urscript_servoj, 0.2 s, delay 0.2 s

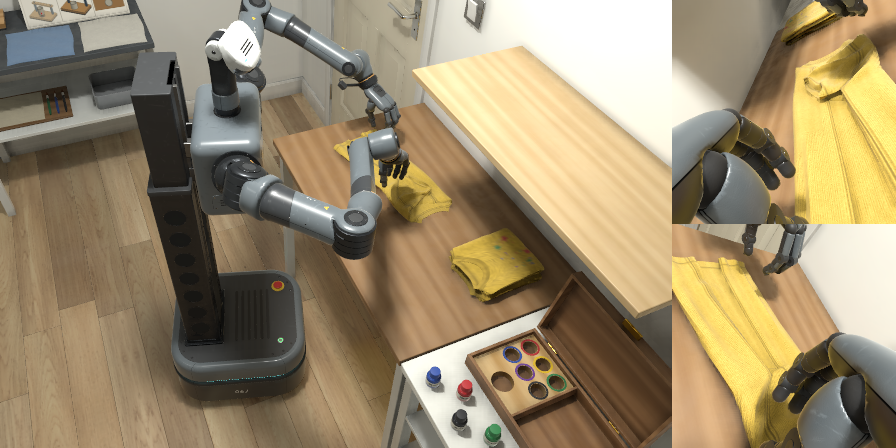R joints 76 57 -75 125 67 -55 35, 492 26 111, -1 -5 -100, 56 83 -5, 35, tips 17 21 123, 26 72 125, 6 73 124, -15 73 121. L joints 60 105 -73 123 115 -30 -23, 515 313 82, 5 -8 -100, -73 68 -9, 35, tips 17 -21 124, 26 -73 125, 6 -73 125, -15 -73 121. Torso joints 510. Base. Camera 165 -1277 1300, 9 68 -72, 99 -10 3
servoj([1.3305, 0.9938, -1.3128, 2.1871, 1.1688, -0.9564, 0.6059]) # right
rq_move(162) # right
set_thumb([0.017, 0.021, 0.123]) # right
set_index([0.026, 0.072, 0.125]) # right
set_middle([0.006, 0.073, 0.124]) # right
set_ring([-0.015, 0.073, 0.121]) # right
servoj([1.0522, 1.8366, -1.2827, 2.1401, 2.0032, -0.5224, -0.4069]) # left
rq_move(162) # left
set_thumb([0.017, -0.021, 0.124]) # left
set_index([0.026, -0.073, 0.125]) # left
set_middle([0.006, -0.073, 0.125]) # left
set_ring([-0.015, -0.073, 0.121]) # left
set_torso([0.510])
set_base([0.000, 0.000, 0.0000])

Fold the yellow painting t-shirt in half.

servoj([1.3880, 0.8096, -1.3274, 2.0968, 1.2654, -0.9389, 0.4314]) # right
rq_move(161) # right
set_index([0.026, 0.073, 0.125]) # right
set_middle([0.006, 0.072, 0.124]) # right
servoj([1.0128, 1.8486, -1.2630, 2.0215, 2.3475, -0.6324, -0.9050]) # left
rq_move(161) # left
set_index([0.026, -0.072, 0.125]) # left
set_base([0.000, 0.000, -0.0002])
